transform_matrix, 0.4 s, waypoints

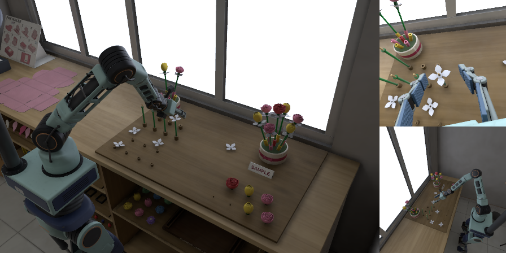R 593 -100 189, 68 14 -72, 22 -98 1, 76. Base. Camera -507 -971 1152, 65 47 -60, 56 -83 -3
matrix: 0.699 0.217 0.682 0.593 0.165 -0.976 0.141 -0.100 0.696 0.014 -0.718 0.189; gripper: 0.076
base: 0.000 0.000 0.000

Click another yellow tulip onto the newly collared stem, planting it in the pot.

matrix: 0.744 -0.007 0.669 0.513 -0.005 -1.000 -0.005 -0.242 0.669 0.000 -0.744 0.195; gripper: 0.055
